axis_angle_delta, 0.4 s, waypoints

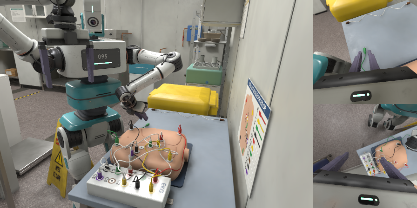R 370 -239 373, 0 0 -100, 0 100 0, 128. L 232 193 72, -20 66 -72, 96 29 0, 25. Base. Camera 1048 -482 538, -68 65 -34, 68 73 3

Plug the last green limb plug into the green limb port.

right position: 0.0 0.0 0.0
left position: 0.0 0.0 -1.5; rotation: 0.94 0.11 0.33 1.2
base: 0.0 0.0 0.0
